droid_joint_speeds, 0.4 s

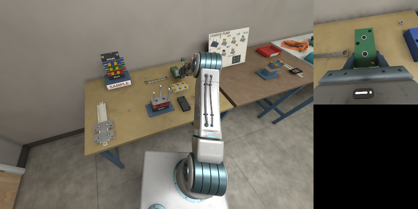R joints 4 60 2 76 -98 -14 -98, 826 9 54, 66 21 -72, 30 -95 0, 58. Torso joints 531. Base. Camera 0 152 733, 59 2 -81, 3 -100 0

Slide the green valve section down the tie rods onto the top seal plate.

[-0.78, -0.39, -0.66, 0.42, 1.17, 0.32, -0.09, 0.57, -0.002, 0.000, 0.000, 0.000]
